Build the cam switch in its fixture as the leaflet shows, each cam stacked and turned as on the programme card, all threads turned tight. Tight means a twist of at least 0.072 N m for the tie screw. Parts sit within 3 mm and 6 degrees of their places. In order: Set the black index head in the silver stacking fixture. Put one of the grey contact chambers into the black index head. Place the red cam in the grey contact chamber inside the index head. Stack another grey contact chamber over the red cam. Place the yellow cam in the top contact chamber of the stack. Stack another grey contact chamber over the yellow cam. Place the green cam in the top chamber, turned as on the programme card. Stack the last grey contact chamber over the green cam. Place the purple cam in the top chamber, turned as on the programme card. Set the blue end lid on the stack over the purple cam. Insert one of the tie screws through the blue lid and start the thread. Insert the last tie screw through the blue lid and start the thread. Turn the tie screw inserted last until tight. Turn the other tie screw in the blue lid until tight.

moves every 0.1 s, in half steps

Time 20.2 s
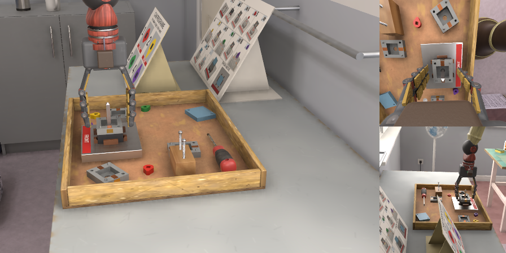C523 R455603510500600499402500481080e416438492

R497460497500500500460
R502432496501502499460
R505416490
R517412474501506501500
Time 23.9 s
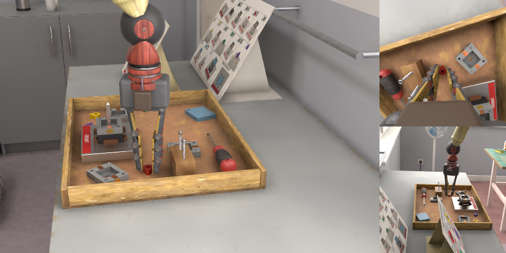C523 R479613479501600500400501504021e432450471

hold
hold
hold
R499494499500500500490
R497482500
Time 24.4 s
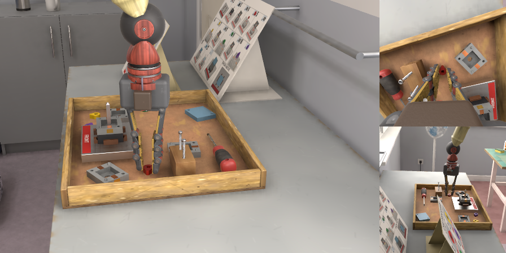C523 R479613479500600500400500504020e432450471

R496464501500498500500
R488436511500494500500
R477416526500490500500
R459404550500484500500
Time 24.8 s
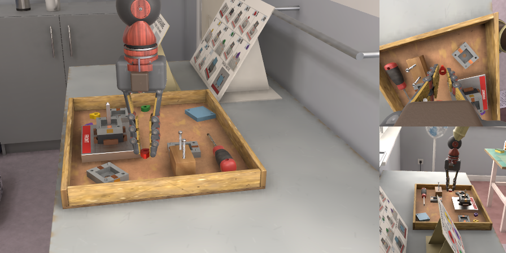C523 R477602482501600500400501500020e426441472

R443404569500480503500
R432420587500478503500
R428440593500478503500
R431468585501482501500
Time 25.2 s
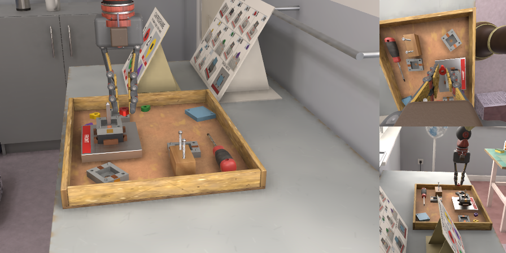C523 R464587498501600499401501486020e412428481

R442486570501490501500
R459498547503496503500
R476498530
R487498512
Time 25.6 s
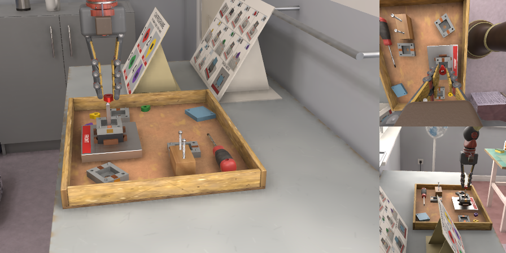C523 R455585509500600500402500481020e407425487

hold
hold
hold
hold
R499498499
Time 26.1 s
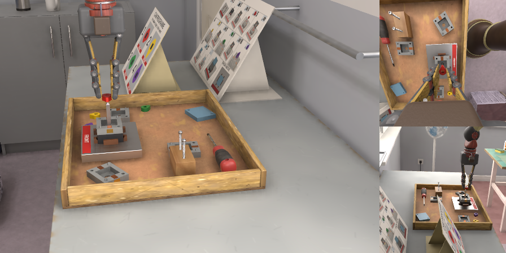C523 R455585510500600500402500481020e407425487

R500500500500502500500
R499510499
R499520499
R497534497
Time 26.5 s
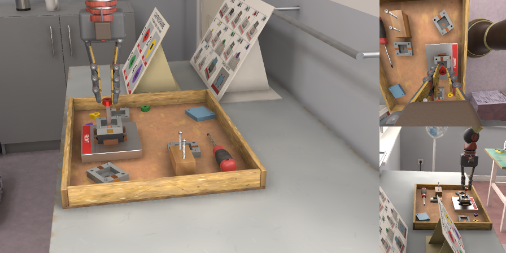C523 R455589510500600500402500482020e408427488

R499542499
R497548497
R499542499
R497530497
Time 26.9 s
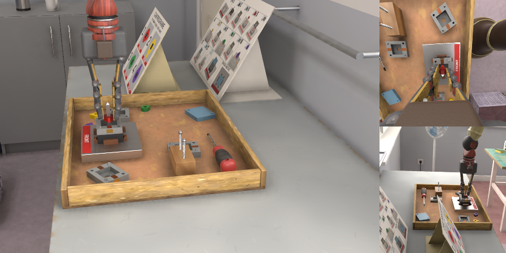C523 R455598510500600500402500482020e413434490

R497518497
hold
hold
R499496499
hold
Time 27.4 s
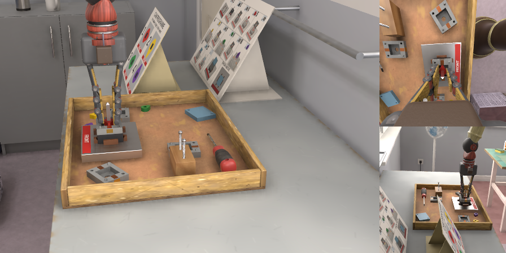C523 R455600510500600500402500482020e414436491

R499496499500500500510
R499496499500500500507
hold
hold
hold
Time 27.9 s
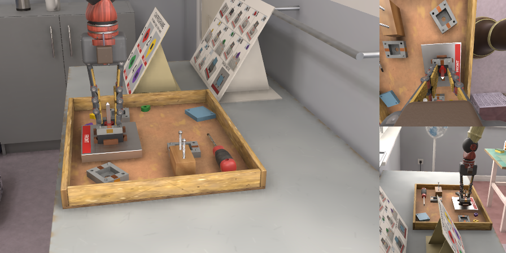C523 R455600510500600500402500482027e414436491

hold
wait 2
R497482497500500500540
R499462499500500500540
R499432499501500499540
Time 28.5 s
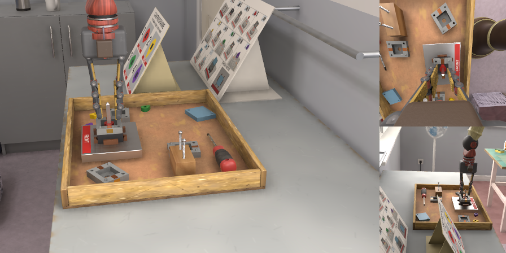C523 R455596510500600500402500482027e413434490

R496416496500498500540
R498412486500490500540
R500430470499478501538
R505468445500458500500
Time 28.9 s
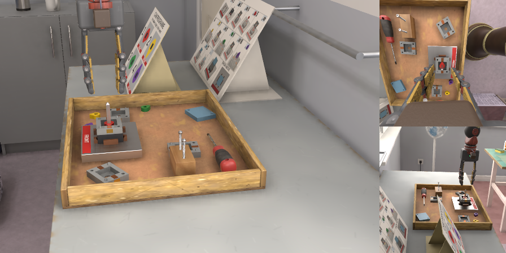C523 R455580506501600500404501472053e404423485

R509508420500442500500
R509548393499440501500
R510574379499448501500
R510586384500466500500
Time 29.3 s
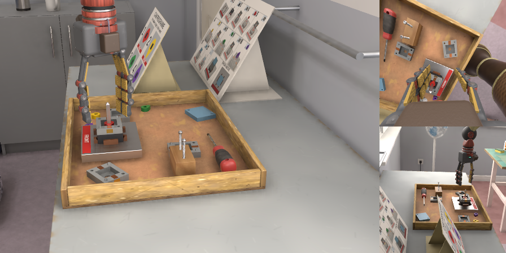C523 R458591485499600501422500437070e411427475

R507584403499482499500
R504564432
R498542459
R501516480
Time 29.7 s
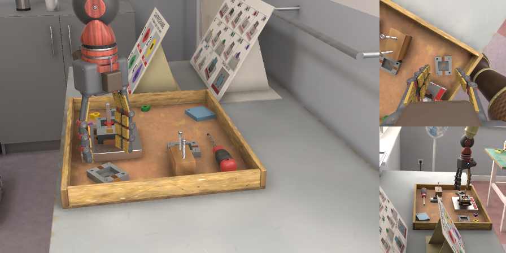C523 R459604473500600500425500434070e420436468

hold
hold
R497498497500500500500
hold
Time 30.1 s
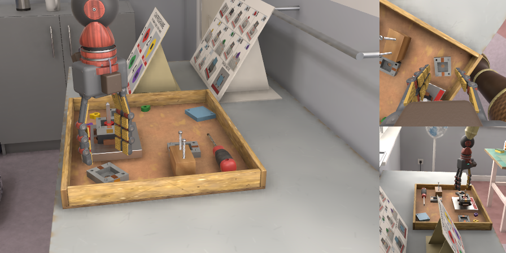C523 R459604472500600500425500434070e421437467

hold
hold
R497502500
R497508500
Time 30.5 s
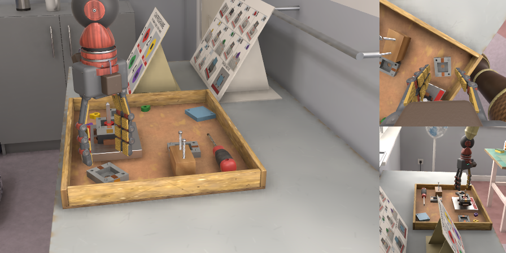C523 R459604472500600500425500434070e421437467

R499518499
R500526497
R499532496
R497532497
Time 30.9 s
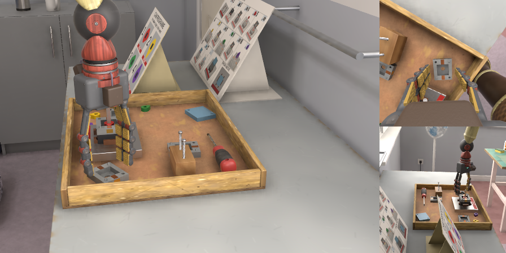C523 R459611472500600500425500434070e424442467

R497524497
R499512499
R499502499
hold
hold
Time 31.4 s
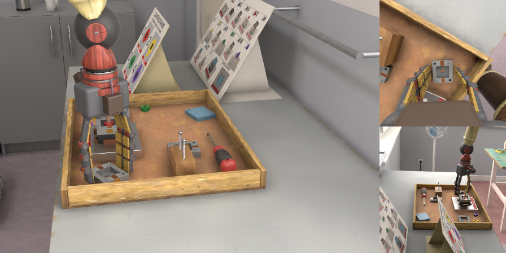C523 R459614472500600500425500434070e426445468

R499498499500500500477
hold
hold
hold
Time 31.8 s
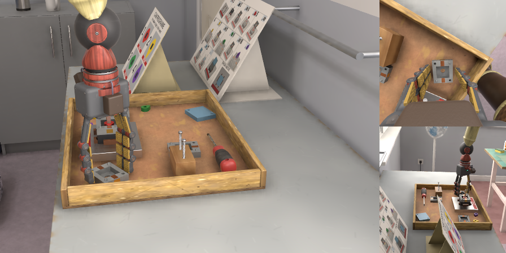C523 R459614472500600500425500434069e426445468

hold
hold
hold
hold
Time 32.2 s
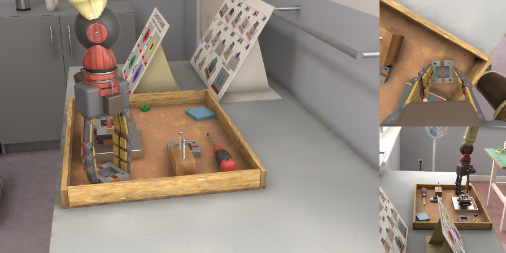C523 R459614472500600500425500434055e426445468

hold
hold
R499488499
R497474500
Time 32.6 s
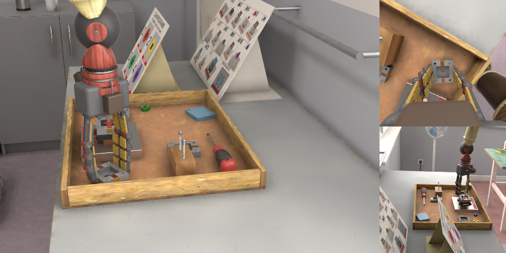C523 R459613472500600500425500434055e426445468

R497450508501508499500
R496428522500520500500
R494410545500536500500
R491402572500552500500
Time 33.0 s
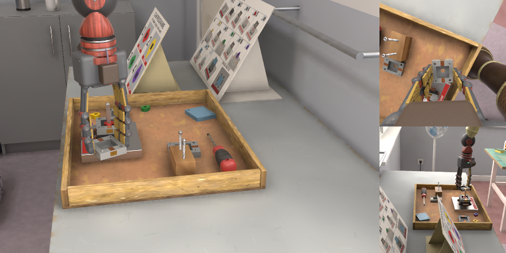C523 R458598479501600500414501448055e418434470

R489408596501558501500
R488420613501554501500
R488444613501538501500
R488470598501522501500
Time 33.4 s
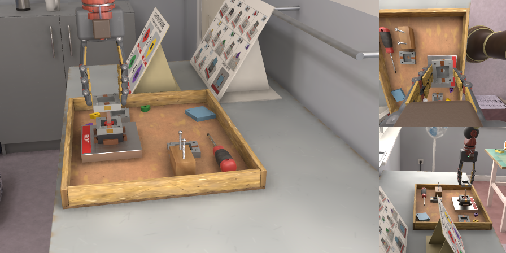C523 R456584501501600499402501479055e407424481

R490494573
R494506548
R496508525
hold
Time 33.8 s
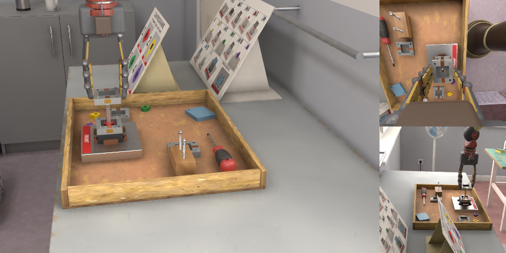C523 R455585510500600500402500481055e406425487

hold
hold
hold
hold
R500498500
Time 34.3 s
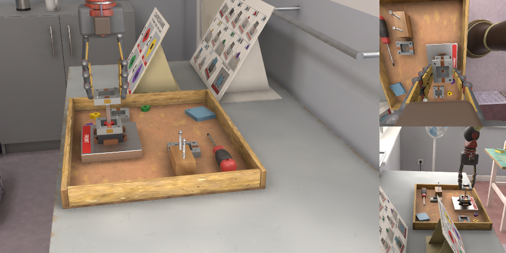C523 R455585510500600500402500481055e406426487

R500500500
R499508499
R496518498
R496532498
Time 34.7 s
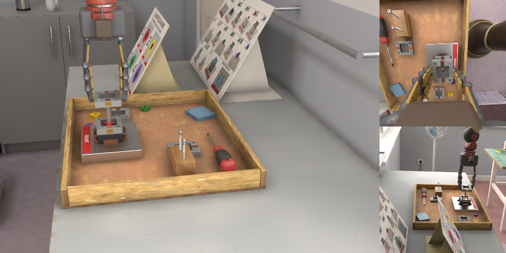C523 R455588510500600500402500481055e408427488

R497542497
R497544497
R497538497
R497526497
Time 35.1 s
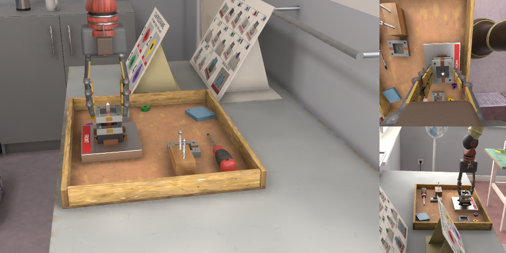C523 R455597510500600500402500481055e412434490

R497516497
R499506499
hold
hold
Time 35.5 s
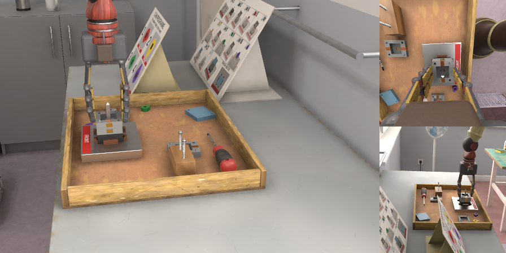C523 R455599510500600500402500481055e414435491

R499498499500500500525
hold
hold
hold
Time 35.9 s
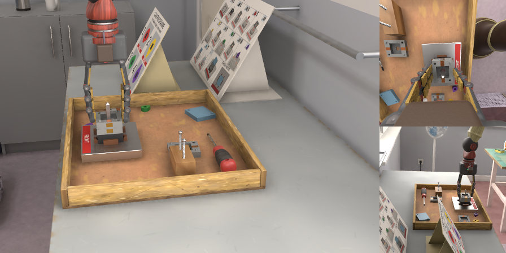C523 R455599510500600500402500481061e414436491

hold
hold
hold
hold
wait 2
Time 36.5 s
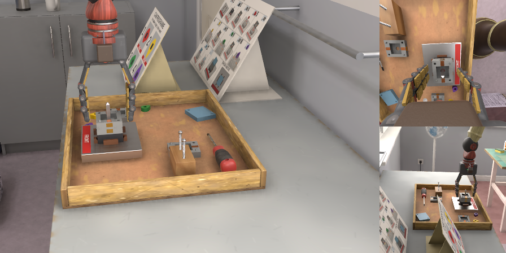C523 R455599510500600500402500481080e414436491

R497482497500500500460
R497470497500500500460
R497464500501498499460
R496470504500490500500
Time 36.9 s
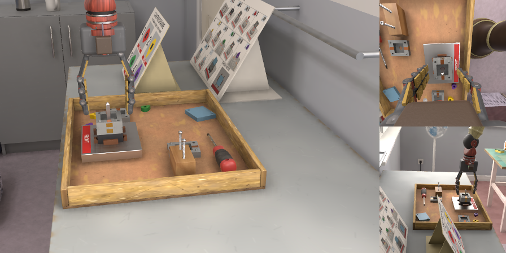C523 R455594510500600500402500480080e411432490

R493480514500468500500
R491490526500444500460
R482498543500416500500
R475498559500398500500
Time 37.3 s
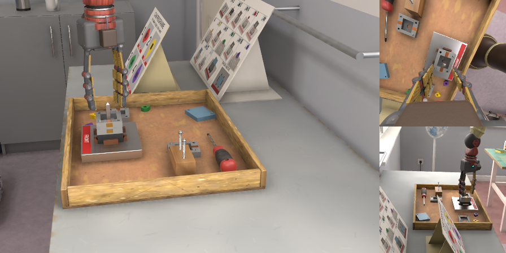C523 R452593517500600500421500439049e409431493

R472498571500388500500
R468496576500386500500
R467496577501386501500
R470498578501390501500
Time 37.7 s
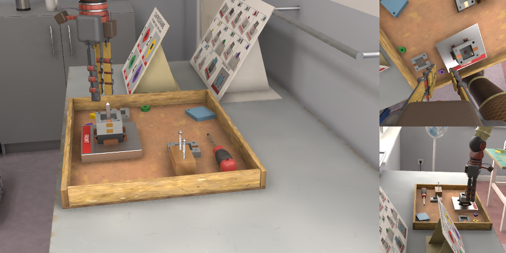C523 R446593533500600499489499401038e405432502

R471502576501404501500
R470510575503424500500
R473528566503454500500
R478546554501480499500
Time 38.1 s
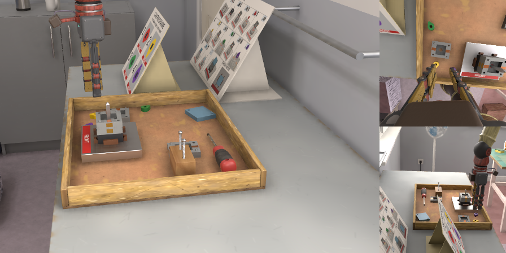C523 R441598548500600499535499406038e402436511

R485544537500494500500
R490532522
R494514508
R496502498503502500500
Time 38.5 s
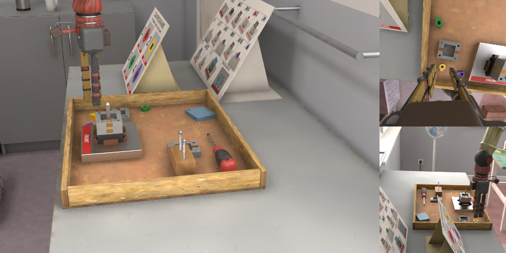C523 R439604553500600499537499407038e403443517

hold
hold
hold
hold
R497502500
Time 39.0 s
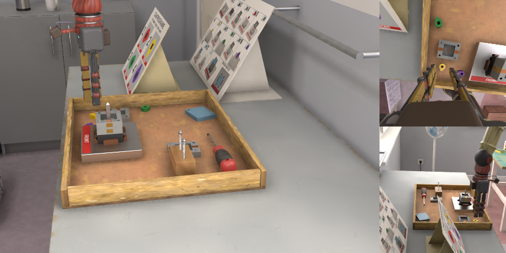C523 R439604552500600500536500407038e403443517

R499508499
R499518499
R499526499
R497532497
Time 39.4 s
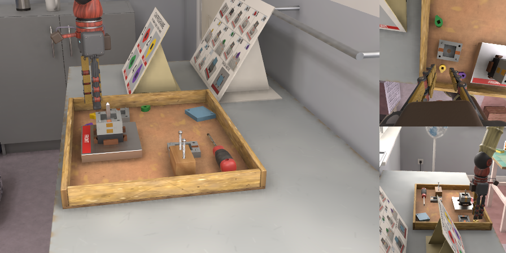C523 R439608553500600500536500407038e404446518

R497530497
R499522499
R499512499
R499502499
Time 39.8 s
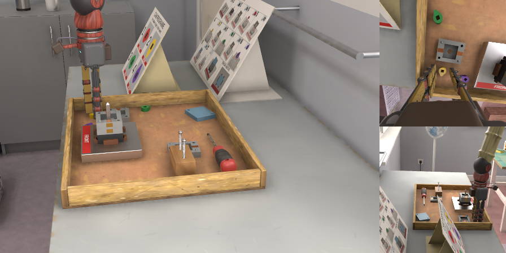C523 R439613553500600500536500407038e406450520

hold
hold
R499496499500500500475
hold
hold
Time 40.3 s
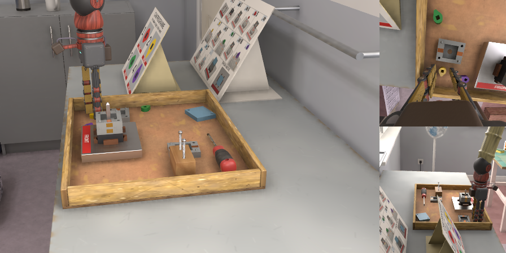C523 R439613553500600500536500407038e406450520

hold
hold
hold
hold
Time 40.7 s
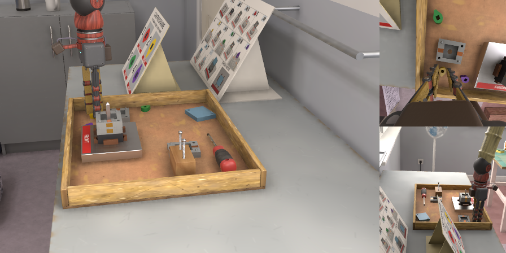C523 R439613553500600500536500407021e406450520

hold
hold
hold
R499490499501500499490
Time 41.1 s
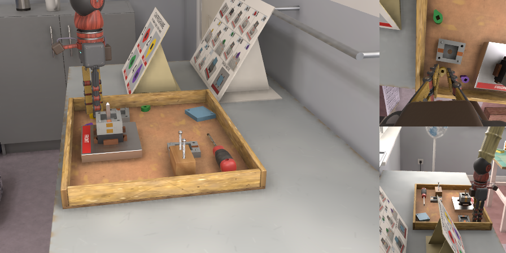C523 R439613553500600500536500407020e406450520

R497478497
R501456492
R504432480
R512416462500498500500
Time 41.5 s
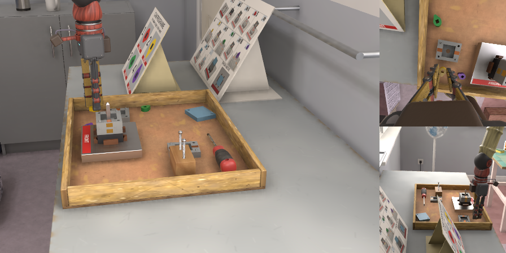C523 R440606551501600501536500407020e404444516

R519410440499496501500
R528414417499494501500
R534424400499494501500
R536444390499494501500
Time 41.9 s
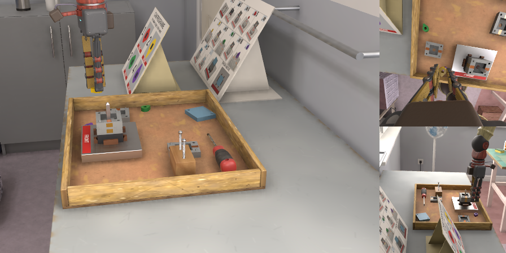C523 R445589536500600501539501408020e402430502

R538468389497494500500
R533486399497494500500
R528496414497496500500
R521498436
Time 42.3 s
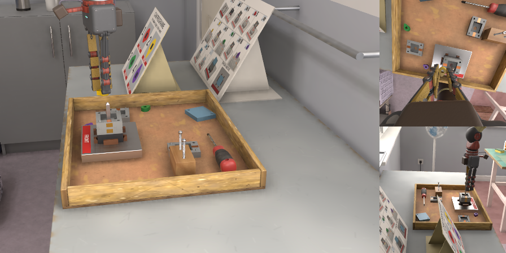C523 R453585516500600501543501410020e405426490

R513498457497498500500
R506498473
hold
hold
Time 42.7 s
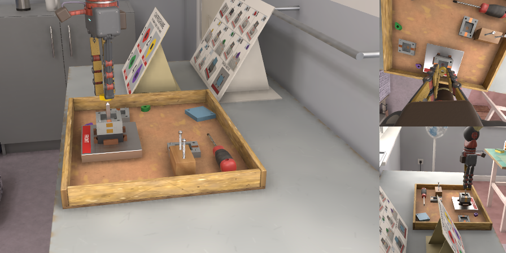C523 R455585510500600500544500410020e406426487

hold
hold
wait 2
R499500499501500499500
R499508499
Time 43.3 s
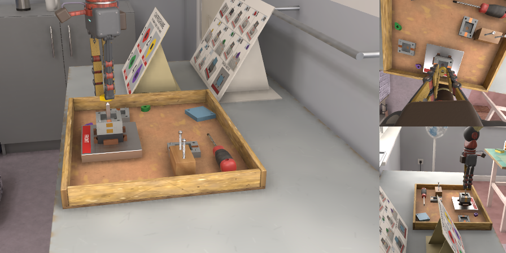C523 R455586510500600500544500410020e406426487

R497518497
R497526497
R499532499
R499532499
